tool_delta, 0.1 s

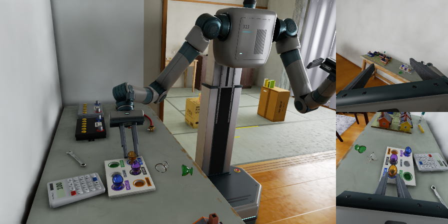R -116 411 726, 22 70 -68, -95 0 -31, 28. L 584 115 818, -76 7 -65, -61 -43 67, 128. Camera 443, 1 32 95, 100 -4 0

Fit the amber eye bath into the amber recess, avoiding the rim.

R535500483500500500499 L500500500500500500500
